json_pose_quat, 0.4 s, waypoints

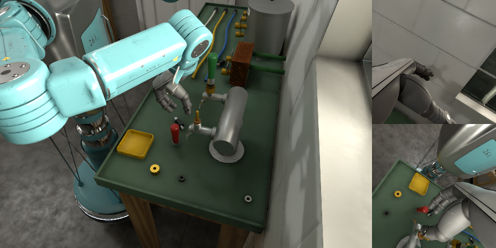R 410 -282 257, 32 -4 -95, -78 56 -29, 37, tips 15 21 124, 24 73 125, 7 73 125. L 485 -4 551, 36 -86 -35, -92 -38 -1, 96, tips 15 12 123, 21 -106 124, 4 -106 125. Base. Camera 453 -746 704, -4 68 -74, 100 4 -2
{"right": {"position": [0.410, -0.282, 0.257], "rotation": [0.136, -0.462, 0.872, -0.093], "gripper": 0.037, "thumb": [0.015, 0.021, 0.124], "index": [0.024, 0.073, 0.125], "middle": [0.007, 0.073, 0.125]}, "left": {"position": [0.485, -0.004, 0.551], "rotation": [0.312, 0.681, -0.460, 0.477], "gripper": 0.096, "thumb": [0.015, 0.012, 0.123], "index": [0.021, -0.106, 0.124], "middle": [0.004, -0.106, 0.125]}, "base": [0.000, 0.000, 0.000]}

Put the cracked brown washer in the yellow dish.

{"right": {"position": [0.455, -0.264, 0.249], "rotation": [0.011, -0.499, 0.867, -0.006], "middle": [0.007, 0.072, 0.125]}, "left": {"position": [0.486, -0.003, 0.551], "rotation": [0.312, 0.681, -0.460, 0.476]}}
